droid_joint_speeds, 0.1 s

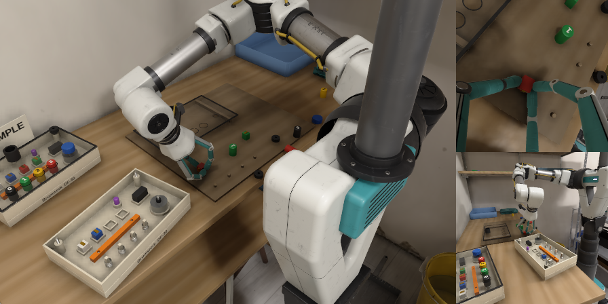R joints 105 18 -114 103 -91 98 76, 445 -118 31, 6 -51 -86, -99 -12 0, 13, tips 0 -23 200, 5 4 200, -6 4 200. Torso joints 318. Base. Camera -127 376 711, 54 -55 -64, -71 -70 0

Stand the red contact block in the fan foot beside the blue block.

[-0.02, 0.00, -0.01, 0.00, -0.02, -0.01, 0.01, 1.00, 0.000, 0.000, 0.000, 0.000, 0.000, 0.000, 0.000, 0.000, 0.000, 0.000, 0.000, 0.000, 0.00]
